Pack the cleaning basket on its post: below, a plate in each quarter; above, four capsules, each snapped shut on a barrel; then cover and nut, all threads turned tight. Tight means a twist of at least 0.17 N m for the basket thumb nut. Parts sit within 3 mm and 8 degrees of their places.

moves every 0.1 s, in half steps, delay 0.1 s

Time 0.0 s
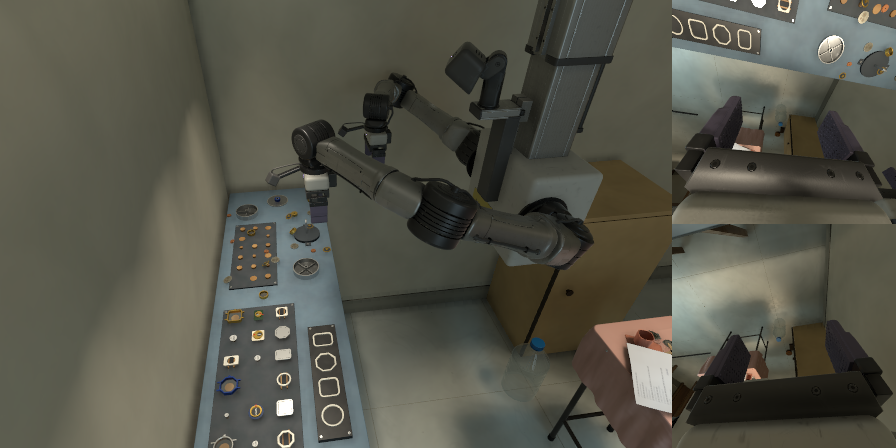C537 R524658540500600500486500599094e550626616 L483644454500600500486500599094e543610400

hold
R500494500 L500494500
R500482500e500482500 L500482500e500482500
R500470500e500466500 L500468500e500466500
R498468500e500464500 L500468500e500464498
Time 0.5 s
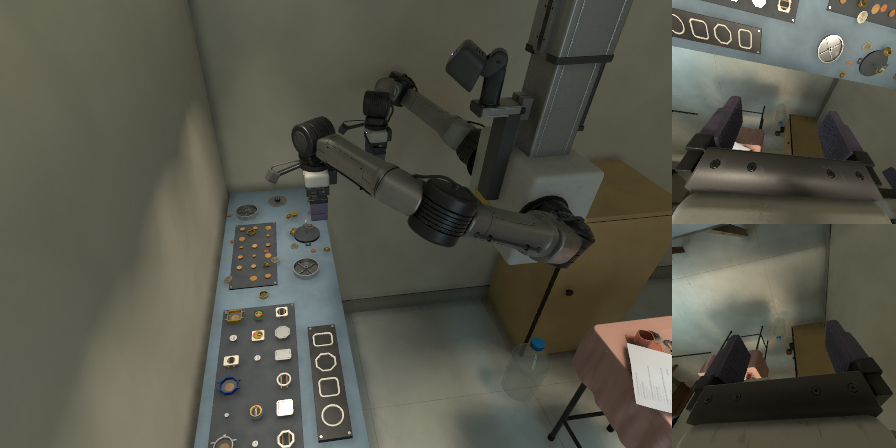C537 R525655540500600500486500599094e550625616 L483641454500600500486500599094e543608400

R500478500e500478500 L500480500e500478500
L500492500e500492500
hold
hold
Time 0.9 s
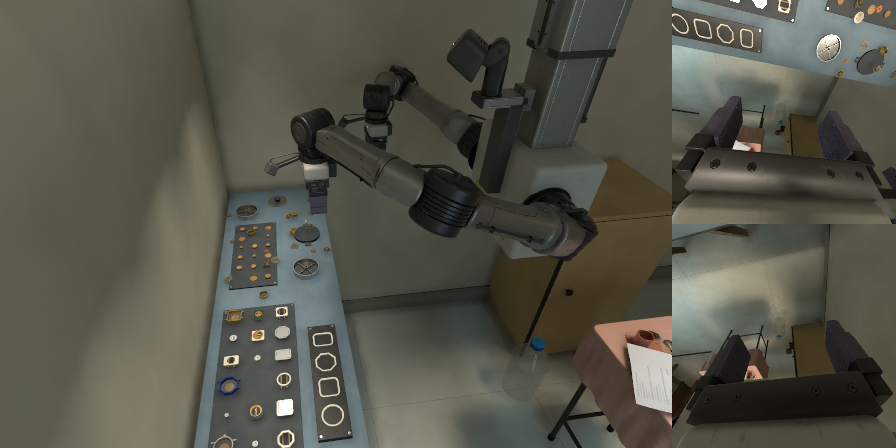C537 R525651540500600500486500599094e550619616 L483637454500600500486500599094e543603400

hold
B500500504
B500500511
B500500520
B500500529
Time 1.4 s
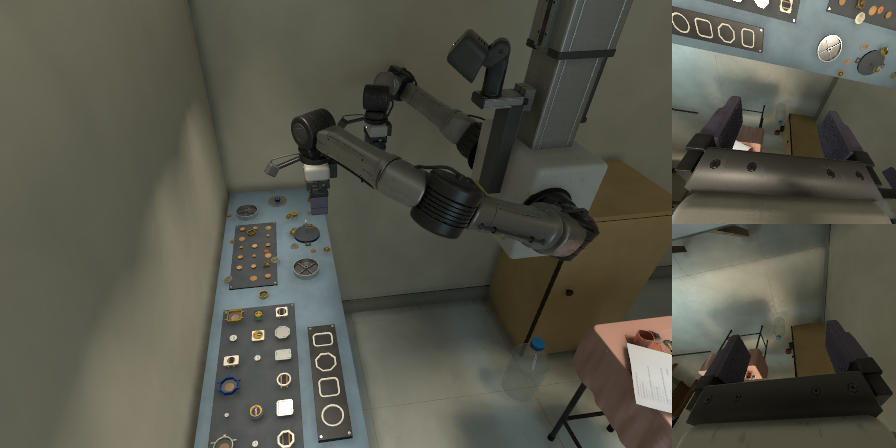C537 R524651539500600500485500599094e548619615 L483637452500600500485500599094e544603399

B500500538
B500500547
B500500554
B500500560
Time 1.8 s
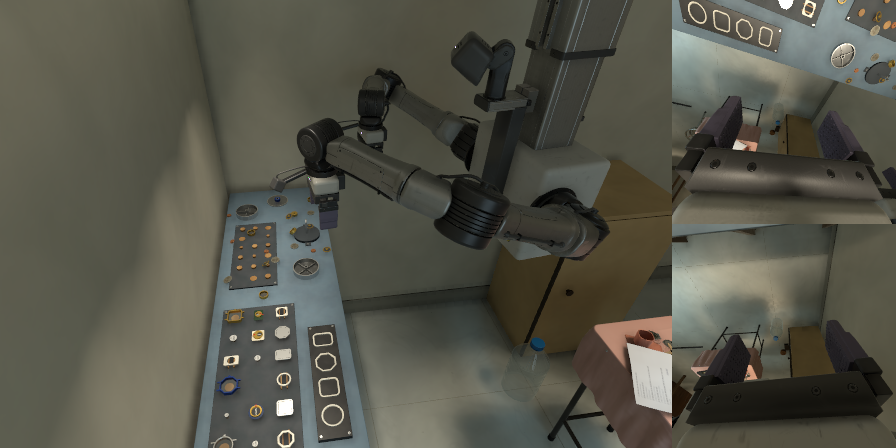C537 R518651525500600500472500596094e529619602 L490637433500600500472500596094e559603387

B500500566
B500500571
B500500575
B500500577
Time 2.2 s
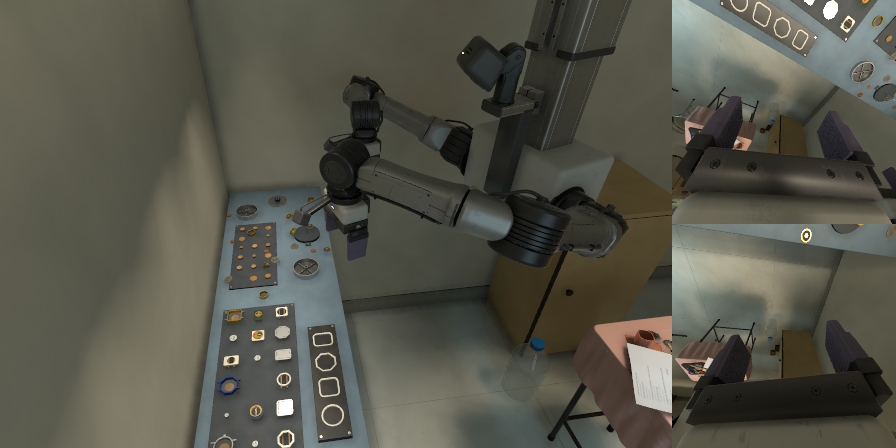C537 R513651505500600500455500589094e513619586 L502637410500600500455500589094e576603378

B500500580
B500500580
B500500580
B500500578
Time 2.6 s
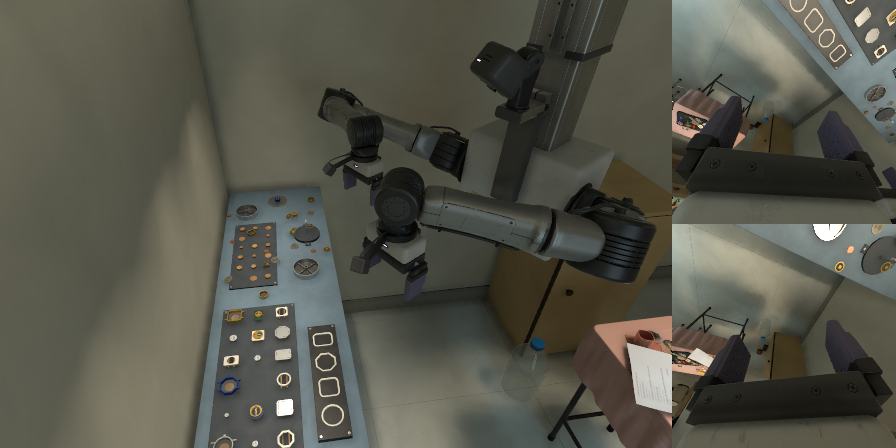C537 R513651478500600500435500576094e493619556 L524637383500600500435500576094e604603370

B500500576
B500500573
B500500568
B500500563
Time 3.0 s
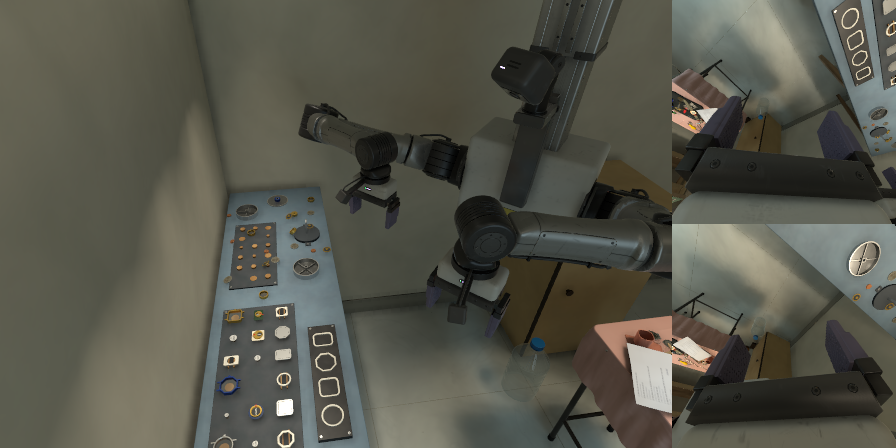C537 R518651452500600500419500559094e481619523 L552637363500600500419500559094e632603369

B500500557
B500500550
B500500541
B500500534
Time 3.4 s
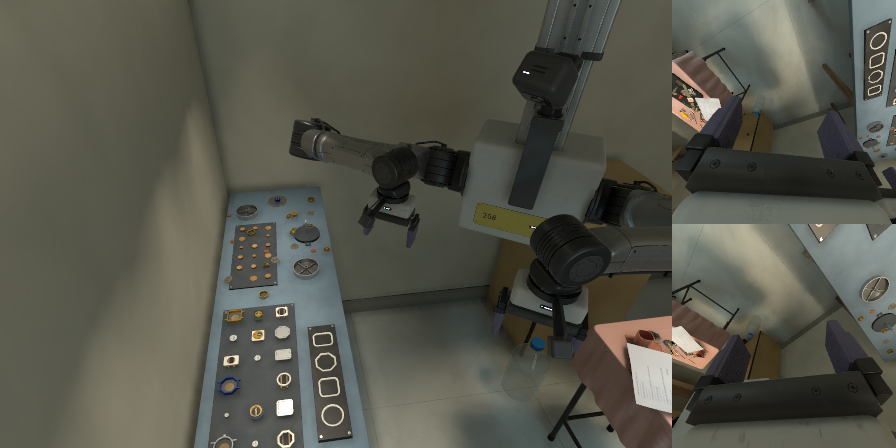C537 R527651434500600500410500544094e477619498 L575637352500600500410500544094e653603372

B500500525
B500500516
hold
hold
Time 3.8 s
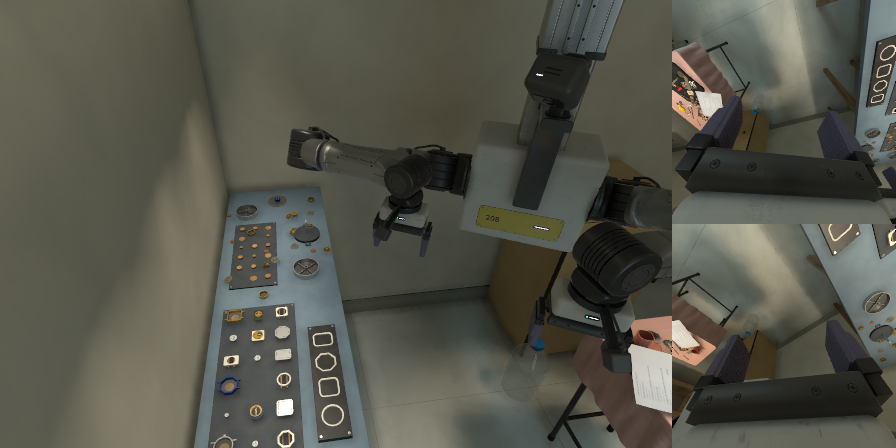C537 R531651426500600500407500536094e477619486 L586637348500600500407500536094e663603375

hold
hold
hold
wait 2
R504500500500500498500
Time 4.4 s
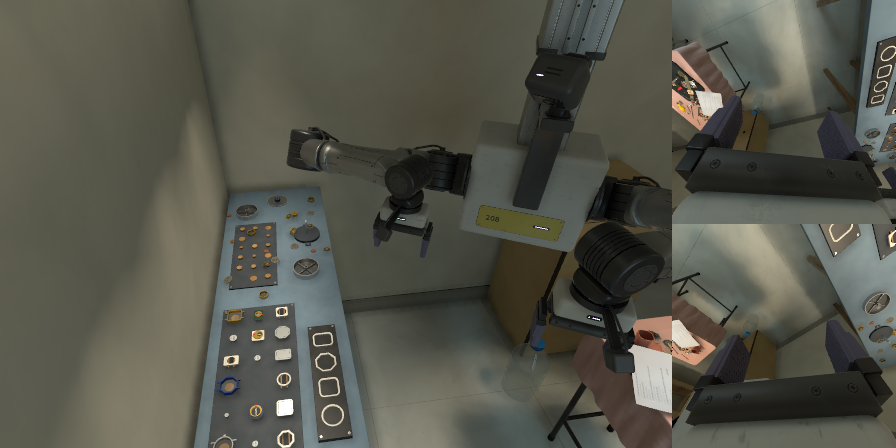C537 R531651426500600500407500536094e477619485 L586637348500600500407500536094e663603375

R510502499500502494500
R516502499501502490500
R522502499501502486500
R526502500501502482500e496516496
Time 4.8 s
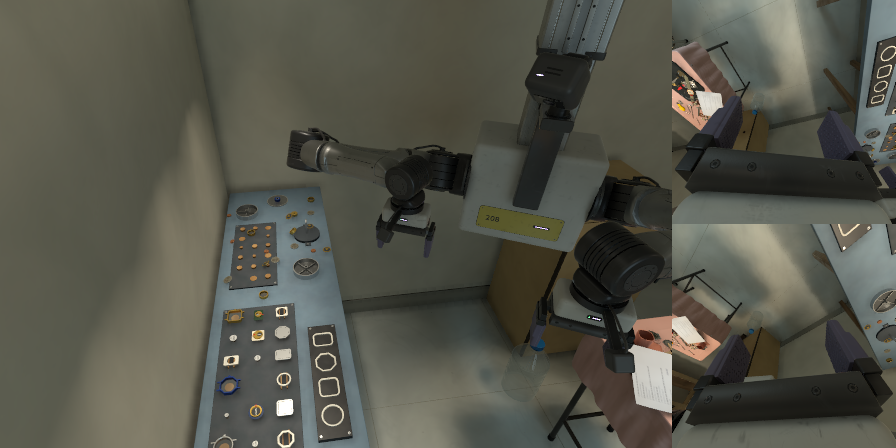C537 R534651426505600500407505537094e477620485 L586637348500600500407500536094e663603375

R532502500503504478500e497520492
R536500500504506476500e496518494
R540496501504506472500e499518492
R546494501506506468500e497522492
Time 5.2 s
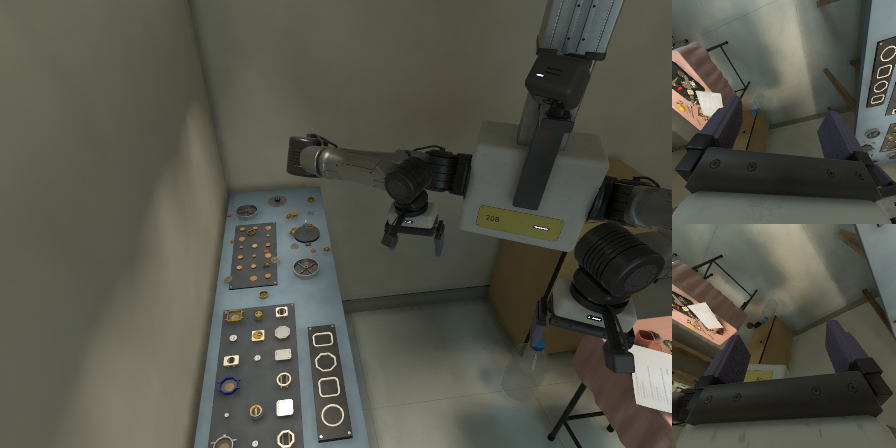C537 R541652426522598502411520540094e476623484 L586637348500600500407500536094e663603375

R550490501506508464500e499526488
R552486501508510462500e497526492
R552480501511512459500e499526492
R552474501513514457500e497536492
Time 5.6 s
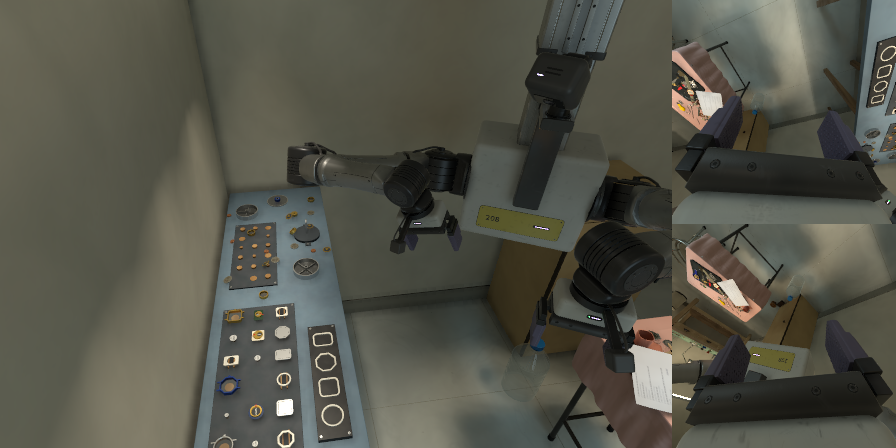C537 R554648426552586505424543549094e475630481 L586637348500600500407500536094e663603375

R550466501517516453500e496538494
R548458499519516449500e498536494
R542450499521518449500e498538496
R536444496525518448500e498542496
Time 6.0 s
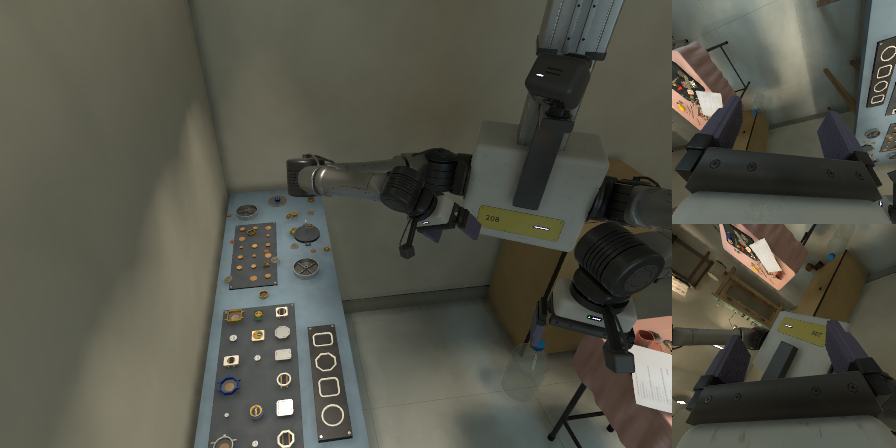C537 R563641426576564507447557562094e475636480 L586637348500600500407500536094e663603375

R530438494530520444500e498546498
R519432489534520442500e500550500
R507428484538520440500e500550504
R493426480540520438500e499550510
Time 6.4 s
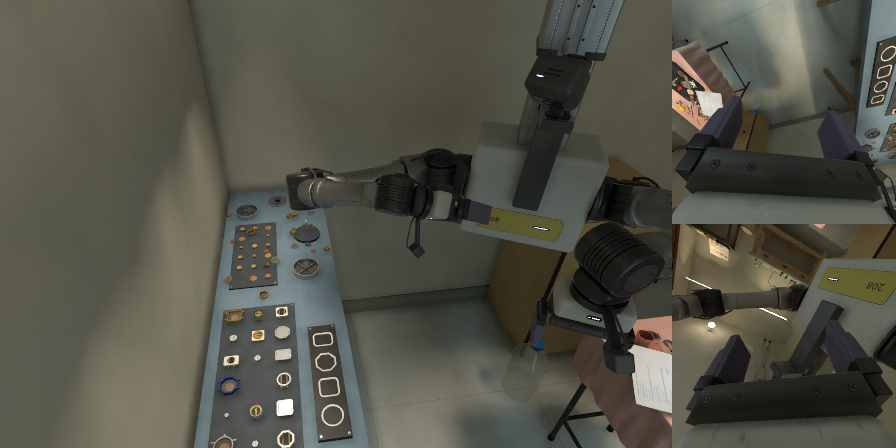C537 R569626425597525504482555581094e475645479 L586637348500600500407500536094e663603375

R480424475544520437500e501550512
R464428470548518437500e503556512
R448434465552518435500e505556516
R434442460554516433500e507556518
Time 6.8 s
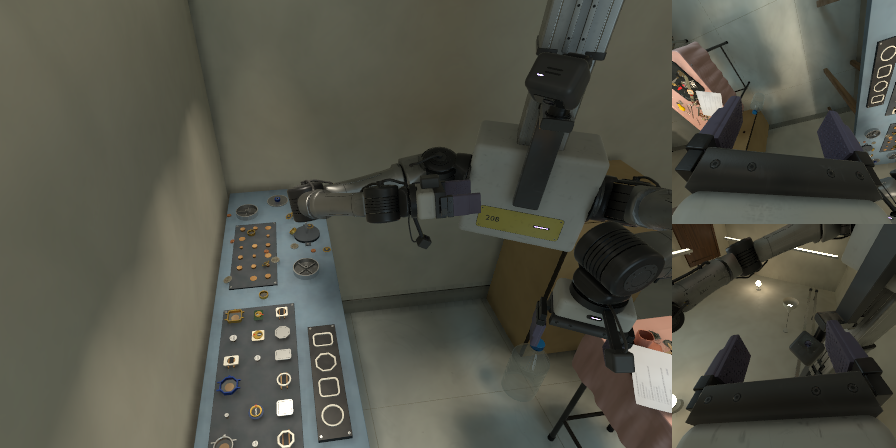C537 R563610419597479490515524596094e475656481 L586637348500600500407500536094e663603375

R419452455556514434500e507554522
R407466452558512434500e508554527
R397482451559510432500
R391500453561508430500
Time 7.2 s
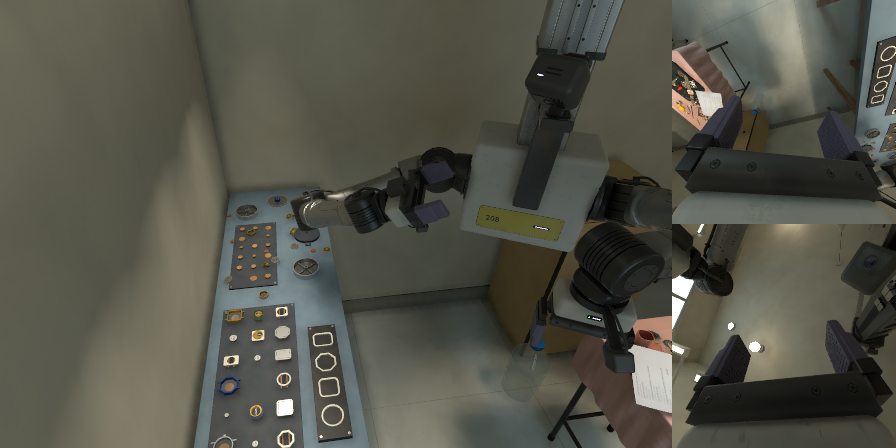C537 R541601408571442460523464591094e477670488 L586637348500600500407500536094e663603375

R385518454563506430500
R382534460561506430500
R384550466561504430500
R388568473561502430500
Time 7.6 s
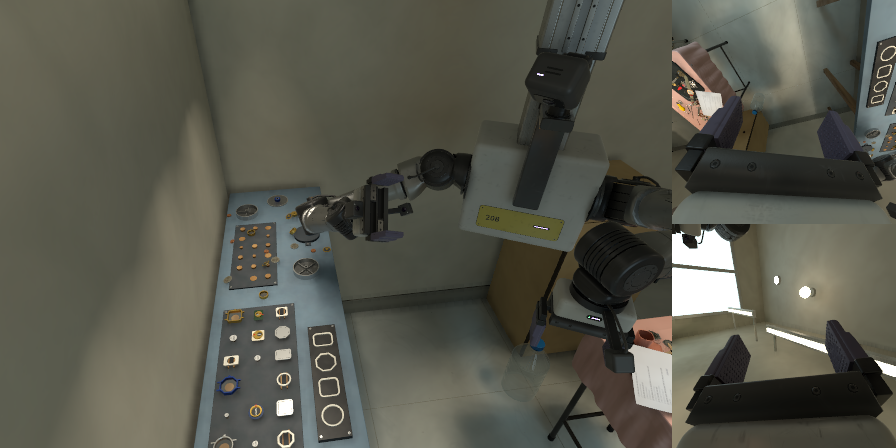C537 R519606400540438432499426567094e479678495 L586637348500600500407500536094e663603375

R393580483559500430500e517538549
R402590494559500428500
R414600504557498430500e521536551
R425604515555498431500e518526555
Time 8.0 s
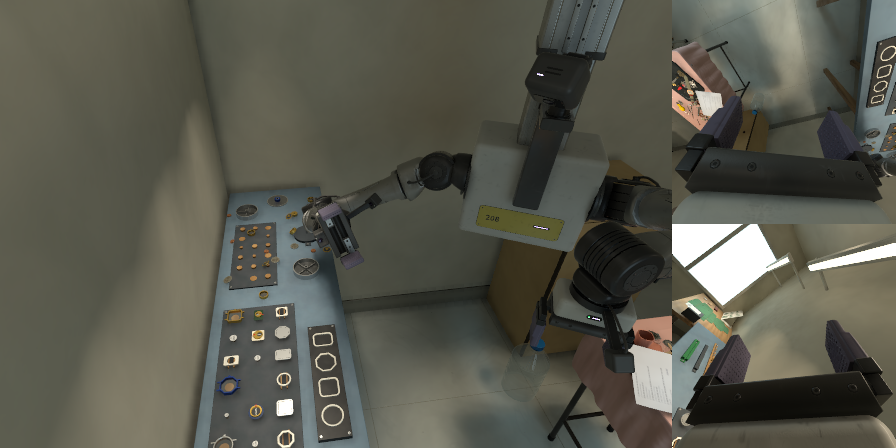C537 R496624397512461409454416530094e482686506 L586637348500600500407500536094e663603375

R436604528555498431500e518520555
R449602539552496433500e520516555
R463600546548496435500e520512557
R474592554548496439500e518506557
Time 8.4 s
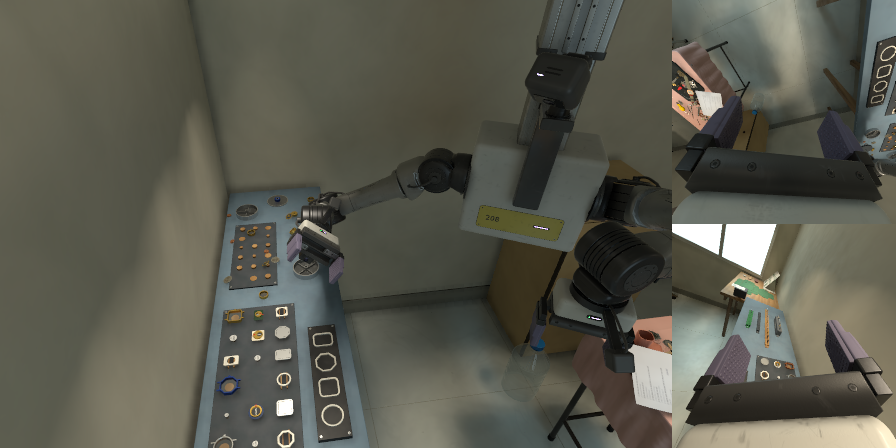C537 R483650406504500400413451497094e488691522 L586637348500600500407500536094e663603375

R482586561546496443500
R486580569543498449500
R481578577545504455500
R470578586544512465500e529506554
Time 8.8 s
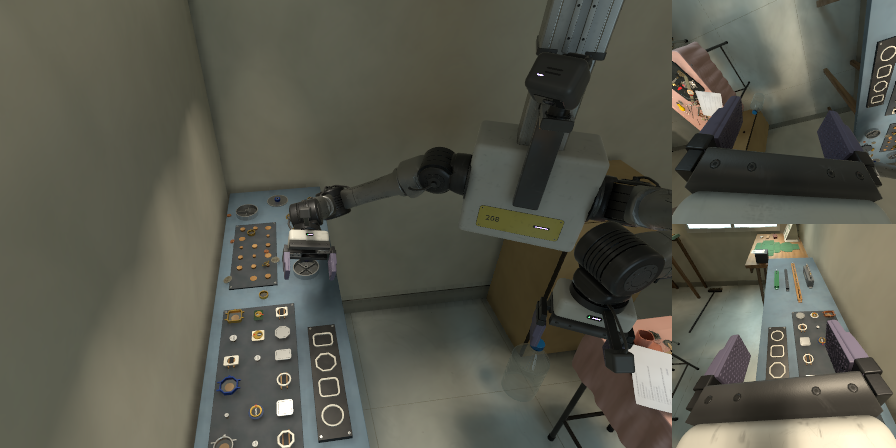C537 R479666419510527404402488486094e491691532 L586637348500600500407500536094e663603375

R458580597544518475500e537514554
R453582607545522481500e541512555
R450580619545526485500e542506557
R452572627545530487500e542502559
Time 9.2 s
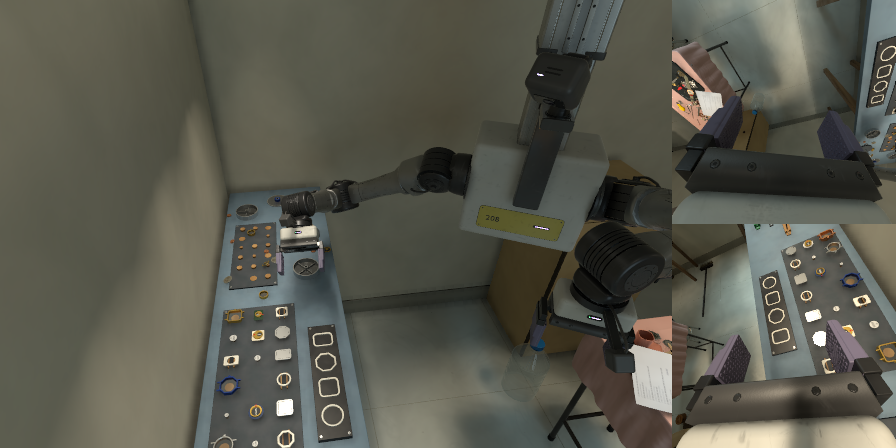C537 R471683441506556417401511500094e499693544 L586637348500600500407500536094e663603375

R459564634545530487500e542498557
R467554638543530487500e543494553
R473544637543530487500e541488553
R481536635541530489500e539484549
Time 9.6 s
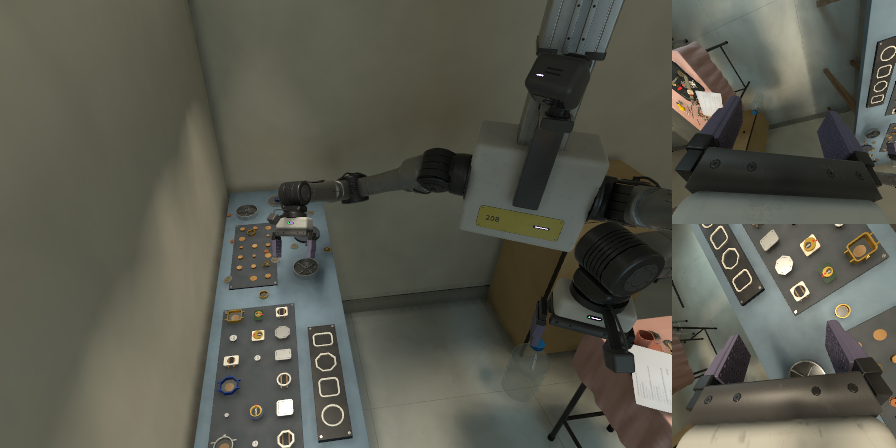C537 R463696471497579439405518527094e509693556 L586637348500600500407500536094e663603375

R487526633539530488500e539484547
R494516630537530488500e537484542
R498508620533528490500
R503502612531526492500
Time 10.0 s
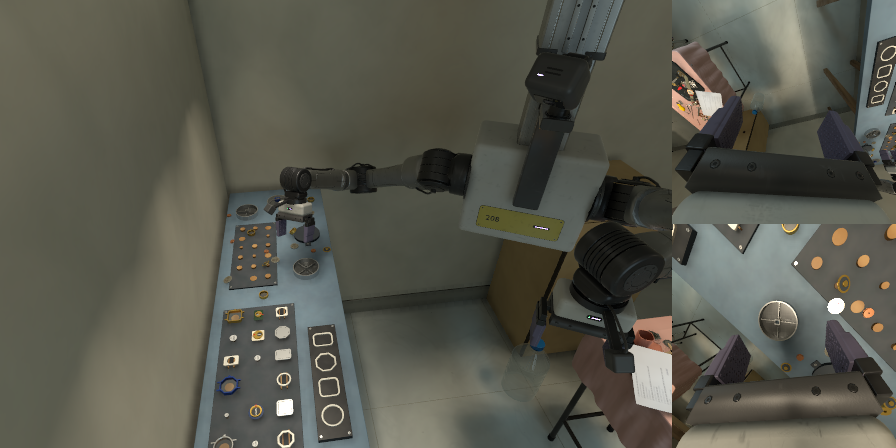C537 R461701500495593464416515552094e518690567 L586637348500600500407500536094e663603375

R507496605529524492500
R508492593527522492500
R509490581524520494500
R509490571520518495500e521486519
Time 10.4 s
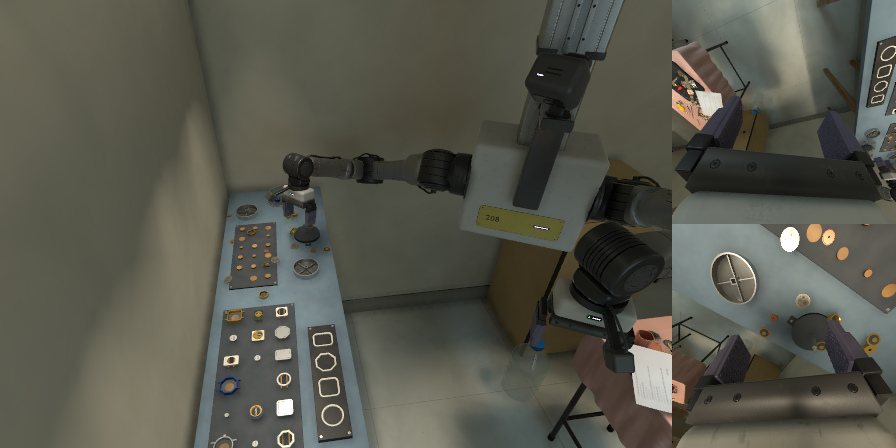C537 R463699522497599484428509568094e525685574 L586637348500600500407500536094e663603375

R510488561516516495500e517490515
R511488549514514497500e513488513
R508490539512510497500e511488511
R506494528508508499500
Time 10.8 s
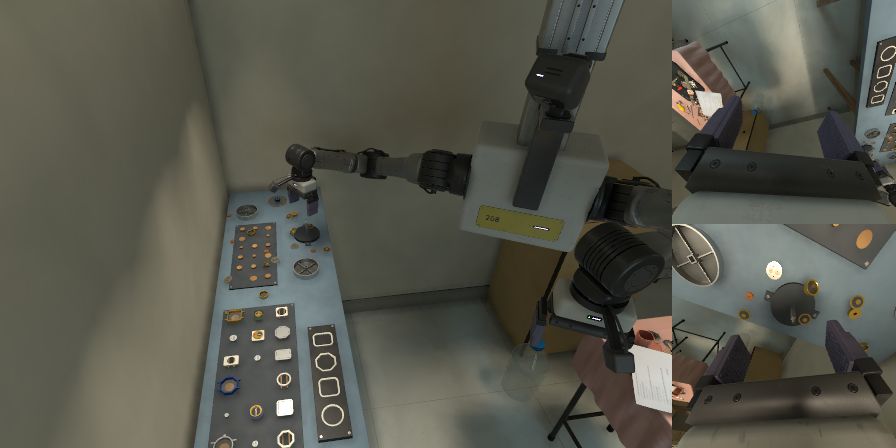C537 R466696535499600498437502577094e529681579 L586637348500600500407500536094e663603375

R505496518506504498500
hold
R500498502500500500500
hold
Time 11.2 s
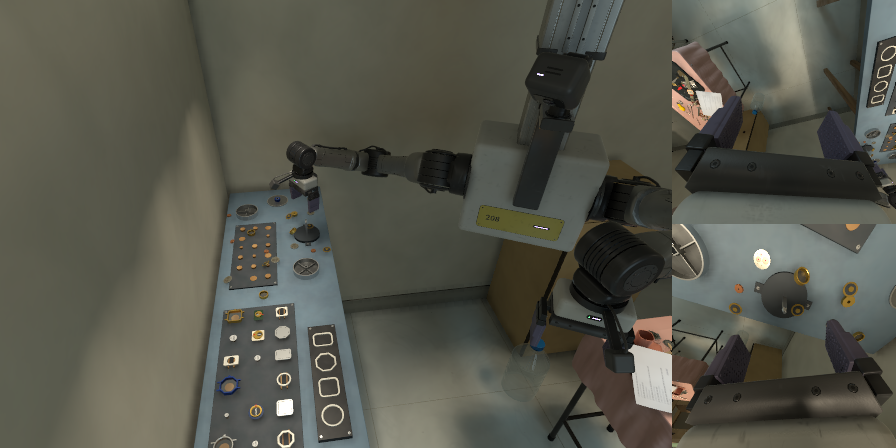C537 R467696538500600500438500579094e530680579 L586637348500600500407500536094e663603375

hold
hold
R501512508500514500460
R507528522500528500460
R512554539500540500460
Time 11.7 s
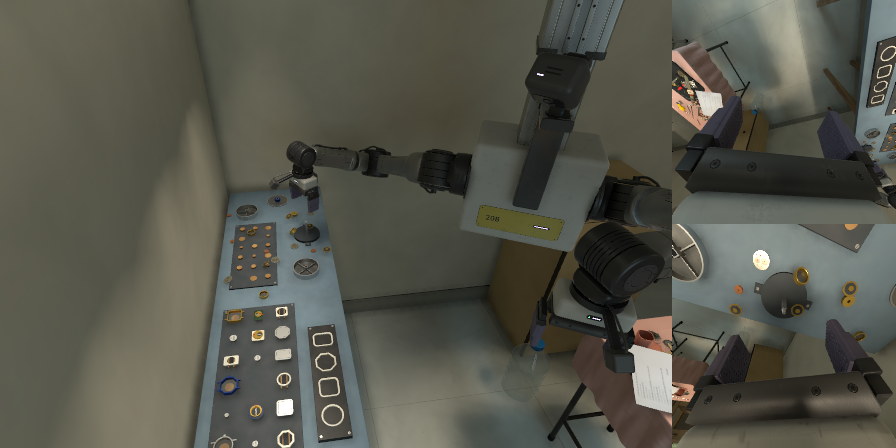C537 R467697538500600500442500581094e531681579 L586637348500600500407500536094e663603375

R515576547500546500500
R512586535500534500460
R505582516500516500460
R500558504500506500460
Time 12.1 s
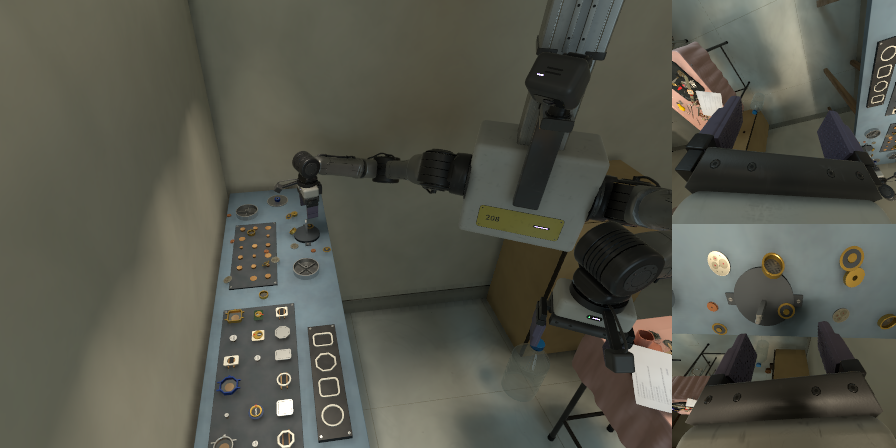C537 R470712547500600500467500595072e541688579 L586637348500600500407500536094e663603375

R498536502502502500460
R498516500500500500464
R498504498
hold
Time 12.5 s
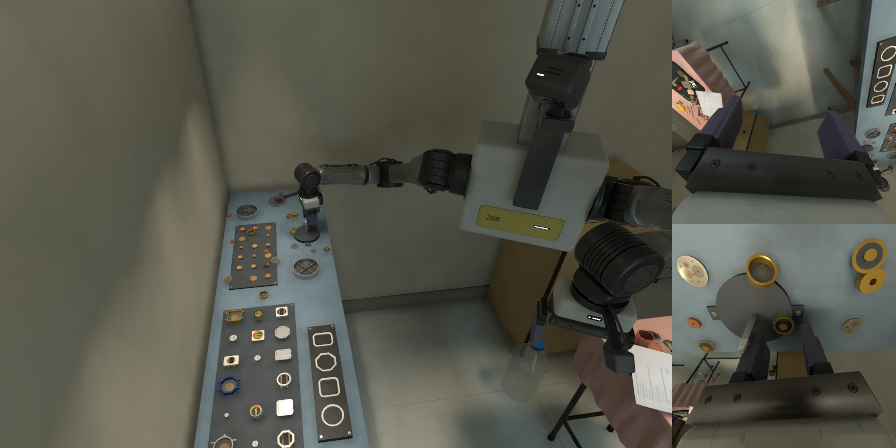C537 R470721547500600500470500595036e543691578 L586637348500600500407500536094e663603375

hold
hold
hold
R498512500
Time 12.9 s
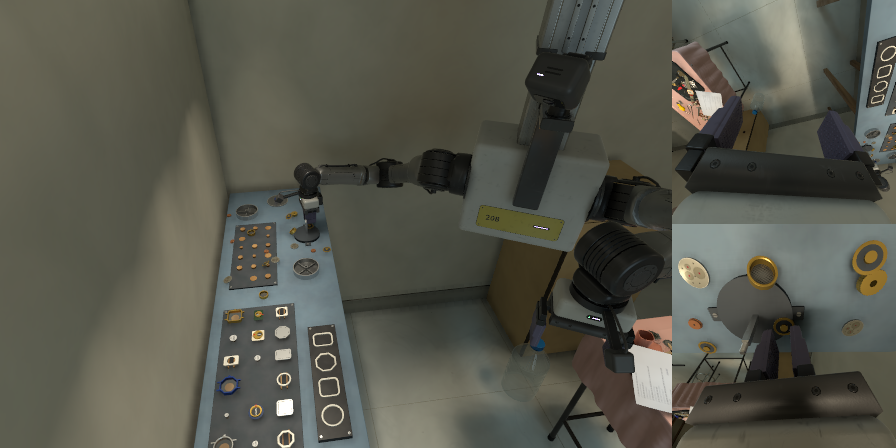C537 R470721547500600500470500595018e543691578 L586637348500600500407500536094e663603375

R498524500
R498526500
R500520500500500500489
R500512500
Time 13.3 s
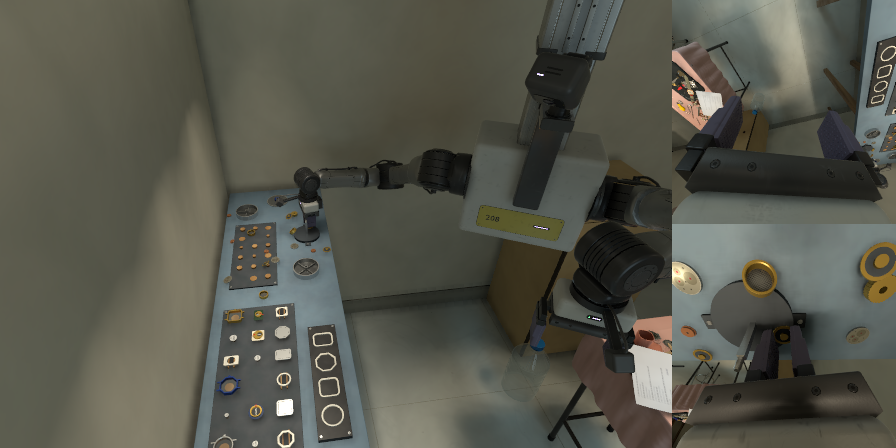C537 R469725547500600500470500595018e544693578 L586637348500600500407500536094e663603375

hold
hold
R500500500
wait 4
R500488500
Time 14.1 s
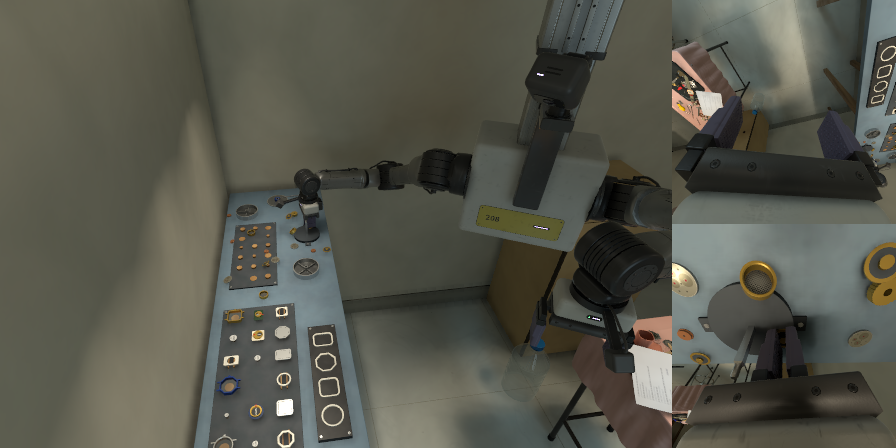C537 R469726547500600500470500595009e544693577 L586637348500600500407500536094e663603375

R502476504
R509474523
R515478541
R523490554
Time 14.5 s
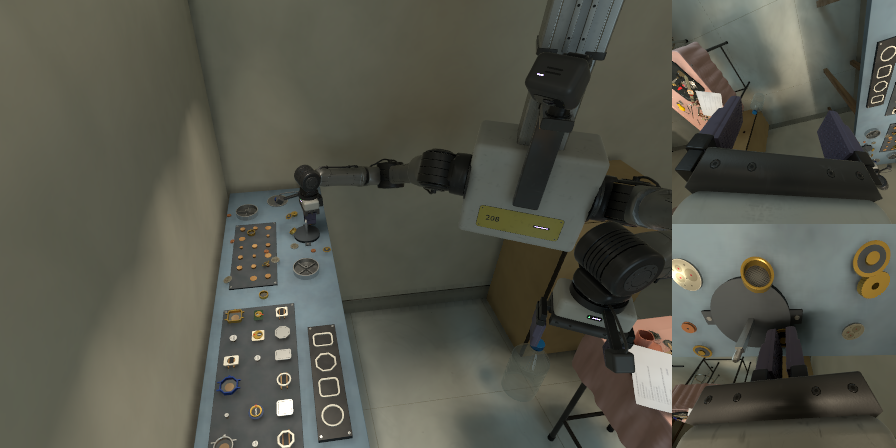C537 R470722549500600500470500595009e545691579 L586637348500600500407500536094e663603375

R522500556
R514506535
R505508512
hold
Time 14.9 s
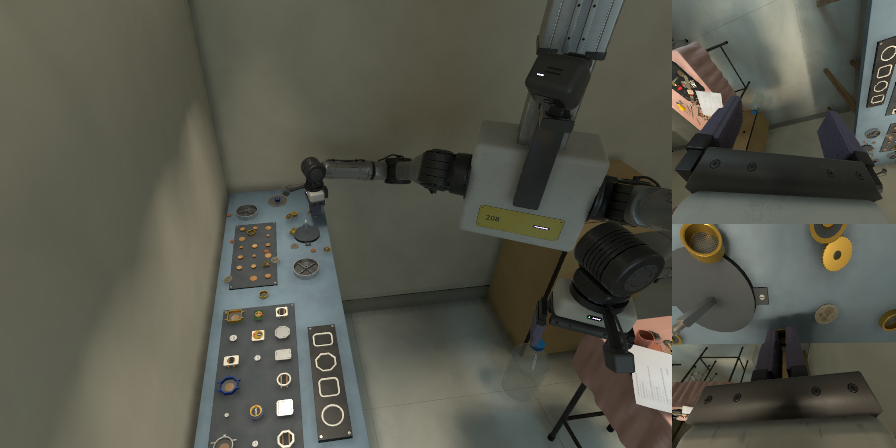C537 R474722560500600500470500595009e552689581 L586637348500600500407500536094e663603375

R500502500
hold
hold
R498514500
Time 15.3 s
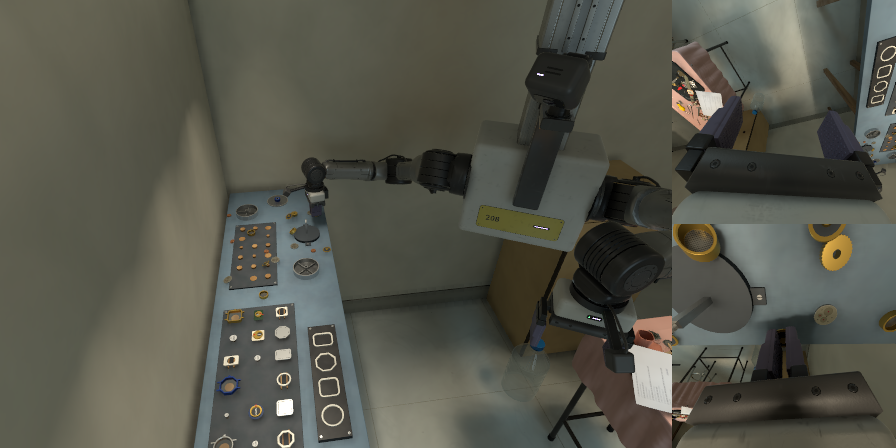C537 R474722560500600500470500595009e552690581 L586637348500600500407500536094e663603375

R498528500
R500530500
R500524500500500500503
R500514500
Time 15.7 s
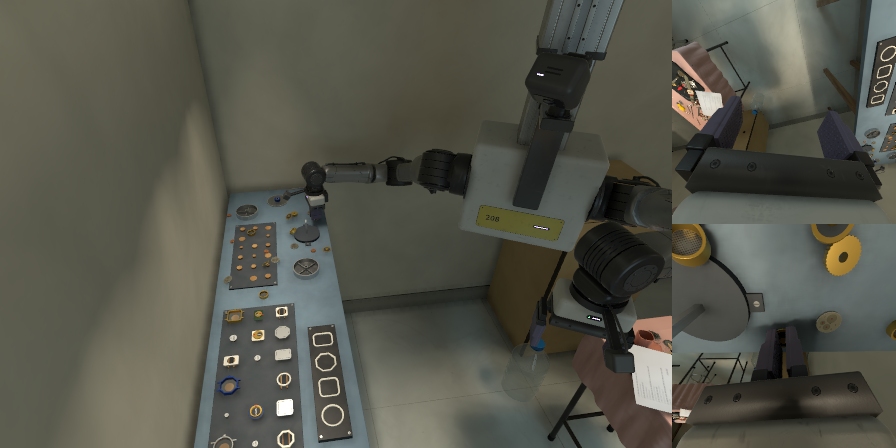C537 R474727560500600500470500595009e552691581 L586637348500600500407500536094e663603375

R500506500
hold
hold
hold
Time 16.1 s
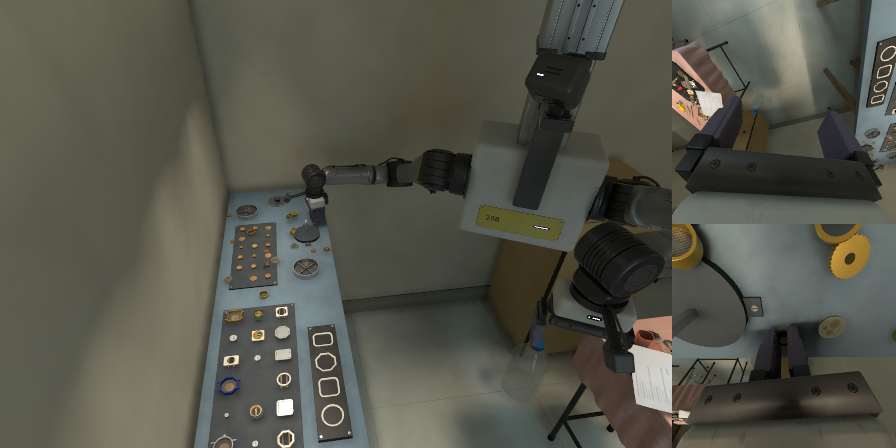C537 R474729560500600500470500595012e553692580 L586637348500600500407500536094e663603375

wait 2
R500490500
R498478498500500498525
R494462494501504488500
R487454485502508474500
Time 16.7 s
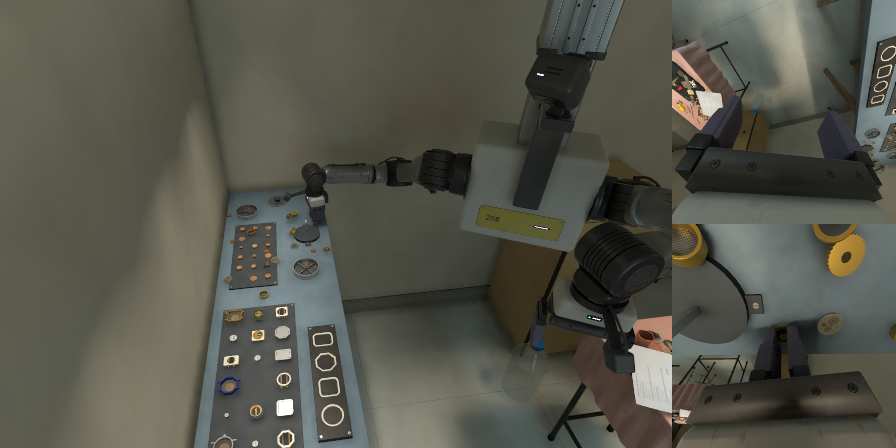C537 R474727560501600500470500595012e552691581 L586637348500600500407500536094e663603375

R466464466501512460500
R449480447499516450500e372466472
R438490436496518446500e360442465
R438494436494520445500e364426457
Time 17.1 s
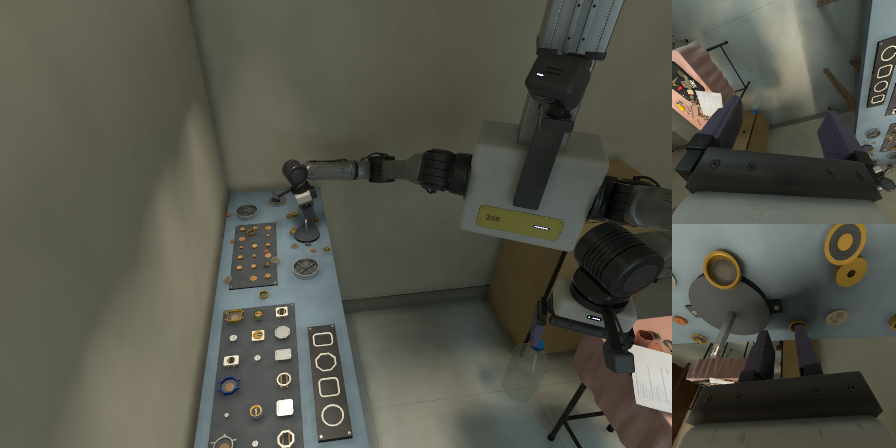C537 R467719553528596498480508598032e532685578 L586637348500600500407500536094e663603375

R451496447491520449500e387430453
R466500462489520457500e415446454
R483506479492514473500e450472469
R494510494497506490500
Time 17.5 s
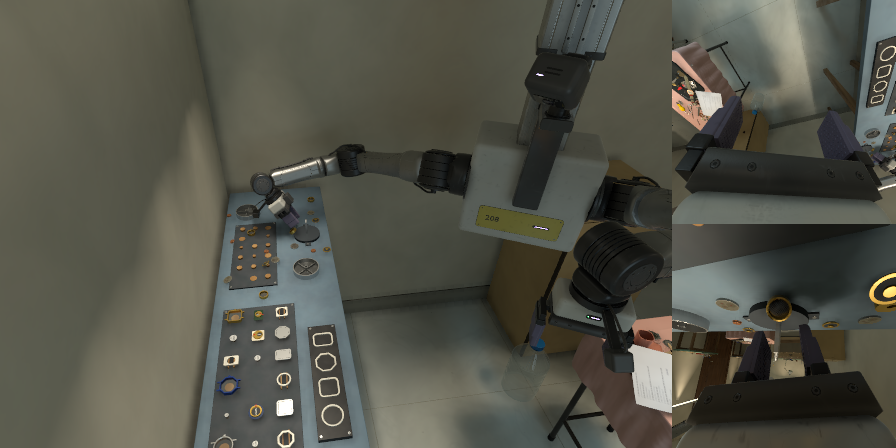C537 R456719541561578486500519598037e506670568 L586637348500600500407500536094e663603375

hold
hold
hold
R500514500
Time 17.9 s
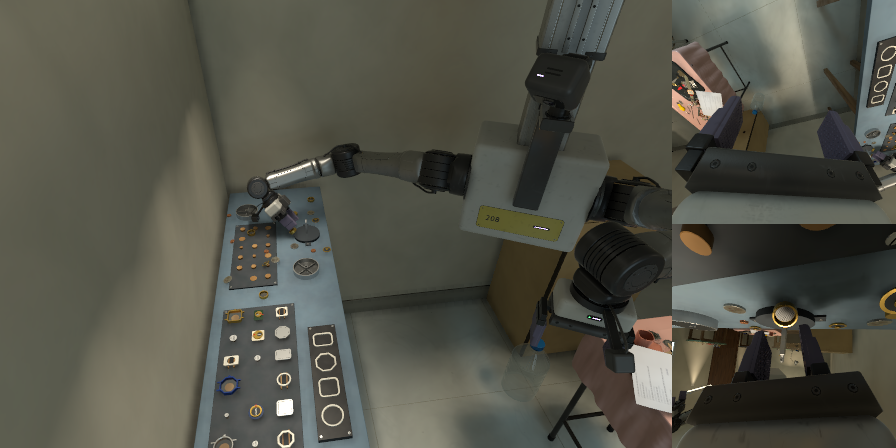C537 R456720540564575483503520598037e504670566 L586637348500600500407500536094e663603375

R502528502
R502528500
R502522500500500500489
R500512500
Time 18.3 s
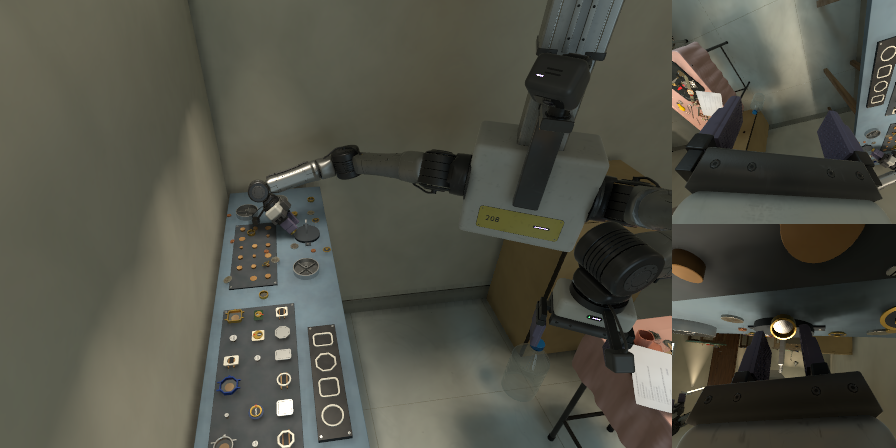C537 R456724540564575483503520598037e504671565 L586637348500600500407500536094e663603375

R500506500
hold
hold
hold
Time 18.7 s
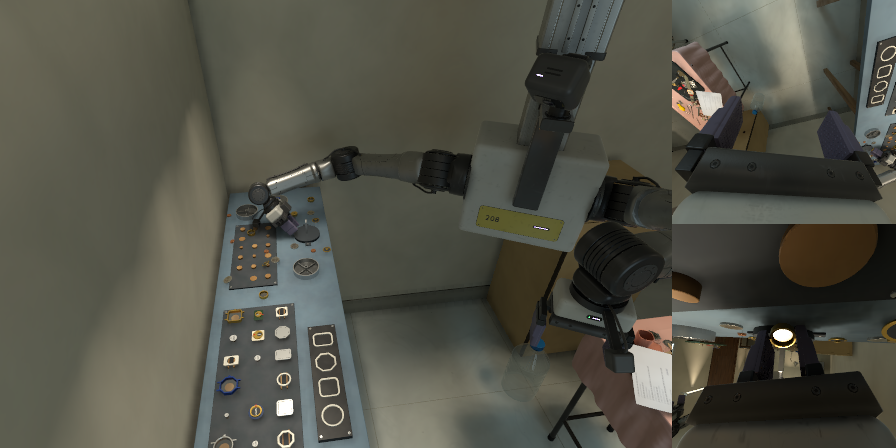C537 R456726540564575483503520598028e504672565 L586637348500600500407500536094e663603375

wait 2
R498490500
R494480502502500504500
R491478509507500522500
R489482517513502543500
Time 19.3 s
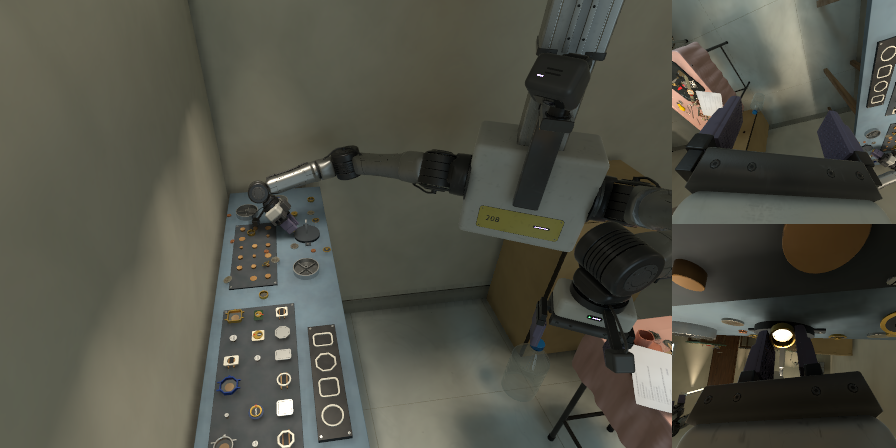C537 R455724540563576483503519598028e504671566 L586637348500600500407500536094e663603375

R486492529518504557500e565516546
R482500537520506563500e578548537
R482504533518510563500e579564525
R484504525514510557500e569558514
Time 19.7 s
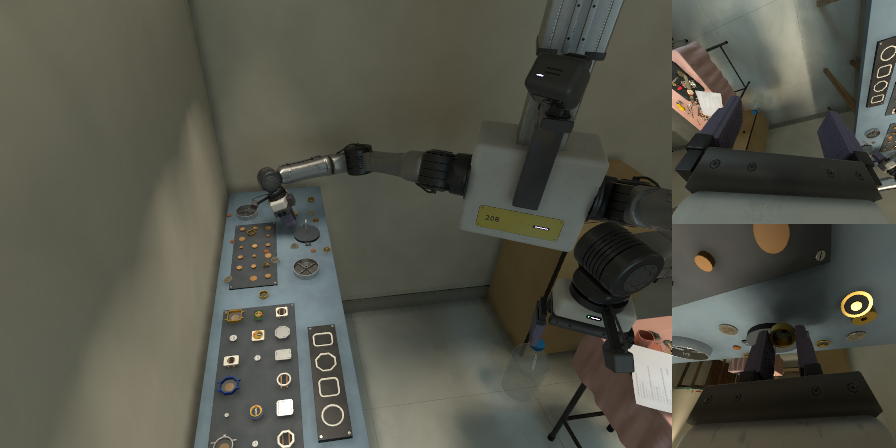C537 R452722547523597495501505600028e521678575 L586637348500600500407500536094e663603375

R491504515510506535500e544534509
R496504506505502514500
hold
hold
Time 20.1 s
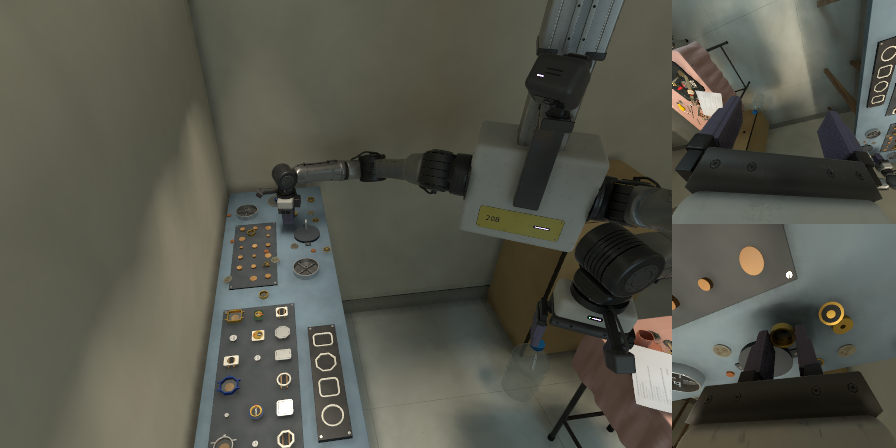C537 R450722550500600500504500600028e527683577 L587637348500600500407500536094e663603375

hold
hold
hold
R500516500e505520490
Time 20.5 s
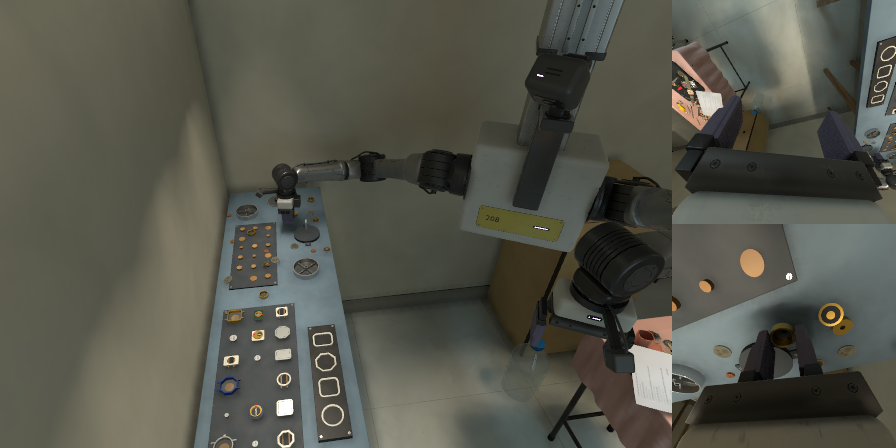C537 R450722550500600500504500600028e527683577 L586637348500600500407500536094e663603375

R502530500e507538482
R504532498e507530486
R502524500500500500503e505516492
R500512502
